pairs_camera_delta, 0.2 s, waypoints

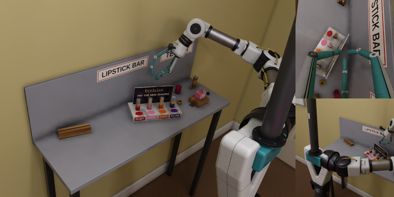R 39 -109 1361, -60 69 40, -26 -64 72, 20, tips 0 -17 199, 14 9 199, -14 8 199. Base. Camera 858, 11 -82 -56

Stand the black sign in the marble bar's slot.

position x=+3 y=-24 z=-17 rotation rx=+0.0 ry=+0.0 rz=-0.1 grip=+1 thumb thumb_x=+0 thumb_y=+0 thumb_z=+0 index index_x=+0 index_y=+0 index_z=+0 middle middle_x=+0 middle_y=+1 middle_z=+0 | base forward=+0 left=+0 turn_left=+0.0
